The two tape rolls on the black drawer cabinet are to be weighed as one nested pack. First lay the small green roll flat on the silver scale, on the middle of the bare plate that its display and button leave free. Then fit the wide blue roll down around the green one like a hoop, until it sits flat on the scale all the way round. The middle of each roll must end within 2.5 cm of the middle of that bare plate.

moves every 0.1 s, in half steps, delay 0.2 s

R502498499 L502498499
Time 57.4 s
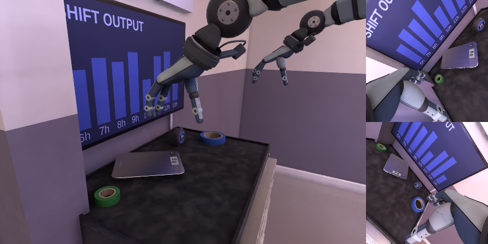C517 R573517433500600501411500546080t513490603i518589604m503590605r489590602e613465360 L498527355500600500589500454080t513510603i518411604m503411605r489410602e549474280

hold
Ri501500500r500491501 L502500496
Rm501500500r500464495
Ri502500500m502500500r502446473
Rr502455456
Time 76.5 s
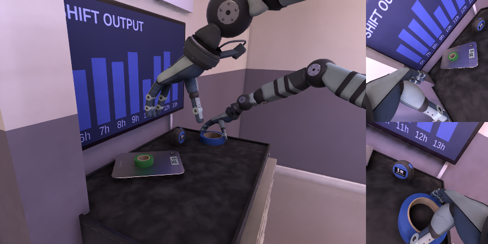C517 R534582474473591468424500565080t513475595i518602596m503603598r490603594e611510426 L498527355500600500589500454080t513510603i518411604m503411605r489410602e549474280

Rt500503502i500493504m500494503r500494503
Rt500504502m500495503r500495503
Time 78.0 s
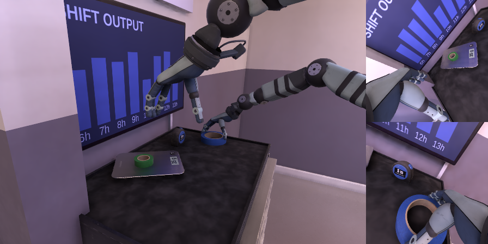C517 R534581474473591468424500565080t512479598i518594602m504595602r490594600e612510426 L498527355500600500589500454080t513510603i518411604m503411605r489410602e549474280

R477432449500504500500
R466450427500508500500r501495501
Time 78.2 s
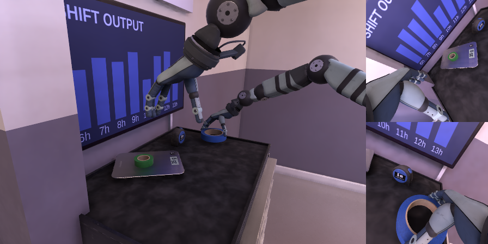C517 R534576473472591468424500566080t512480598i518595601m503596602r489595600e612507425 L498527355500600500589500454080t513510603i518411604m503411605r489410602e549474280

R461472411500510500500
R456486404500512500500
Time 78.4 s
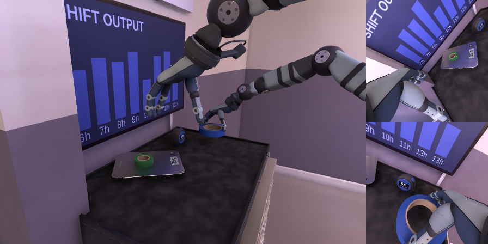C517 R531569467472591468426500567080t513480598i518595601m503596602r489594600e612500422 L498527355500600500589500454080t513510603i518411604m503411605r489410602e549474280

R454494406500516500500r501498501
R453496407500516500500
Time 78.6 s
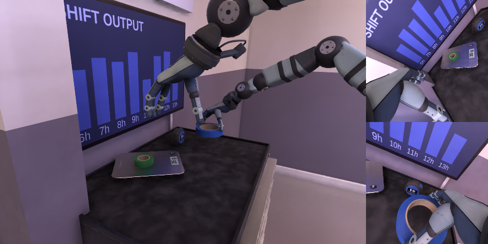C517 R526567457470591470429500570080t513480598i518595601m503596602r489594600e611494417 L498527354500600500589500454080t513510603i518411604m503411605r489410602e549474280

R448496411502516499500
R441496414502516499500r501496501
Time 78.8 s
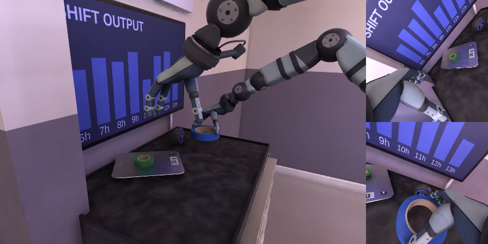C517 R520567447468591471433500575080t513480598i518595601m503596602r489594600e607490412 L498527355500600500589500454080t513510603i518411604m503411605r489410602e549474280

R431498422500516500500
R423500431500516500500
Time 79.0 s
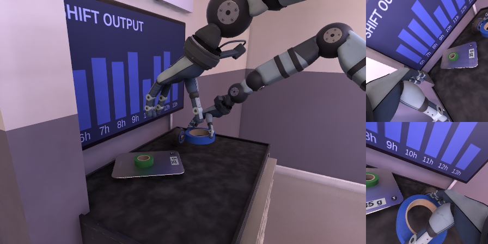C517 R514566438467591474438500579080t513480598i518595601m503596602r489594600e603487406 L498527355500600500589500454080t513510603i518411604m503411605r489410602e549474280

R417500439500516500500
R412500445500514500500
